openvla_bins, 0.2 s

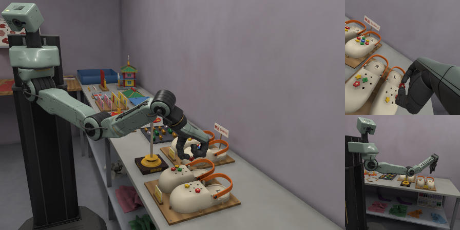R 73 165 983, -4 94 33, 95 -7 31, 5, tips 22 38 129, 24 71 131, 8 53 82, -13 50 72. Base. Camera 667, 4 -94 -33

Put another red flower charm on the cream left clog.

129 148 139 128 126 127 0 128 128 128 128 128 128 128 128 128 128 128 128 128 128 128
